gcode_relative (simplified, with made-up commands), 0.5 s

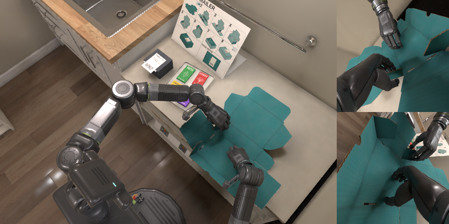R 552 -135 799, 24 -7 -97, 26 96 -1, 65, tips 15 7 124, 21 87 125, 4 87 126, -13 87 122, -28 89 109. L 606 40 842, 18 -2 -98, -11 99 -4, 29, tips 15 -25 124, 21 -69 125, 4 -70 125, -13 -68 122, -28 -71 109. Base. Camera 177 -246 1979, 24 39 -89, 75 -66 -9

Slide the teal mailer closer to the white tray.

T1 G91 G1 X0.0 Y0.0 Z0.0 A0.0 B0.0 C0.0 S67.6
T1 M100 (index) -1.5 0.0 1.7
T2 G91 G1 X0.0 Y0.0 Z0.0 A0.0 B0.0 C0.0 S14.8
T2 M100 (thumb) 0.2 -5.6 0.0
T2 M100 (index) 0.0 6.2 0.0
T2 M100 (middle) 0.0 6.2 0.0
T2 M100 (ring) 0.0 9.7 0.1
T2 M100 (little) -0.2 8.0 0.1
